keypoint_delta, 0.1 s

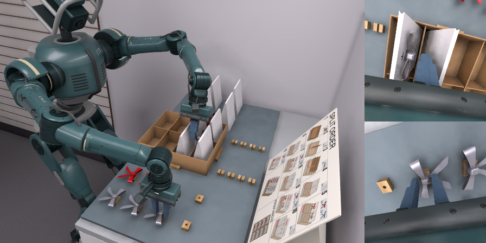R -56 735 599, -1 100 0, -92 -1 40, 24. L 48 650 882, -10 97 -24, -92 0 38, 0. Base. Camera 778, 1 55 83, 100 -1 0

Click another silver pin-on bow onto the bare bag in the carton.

R499500501486500504518501491 L500500500496500502504500498
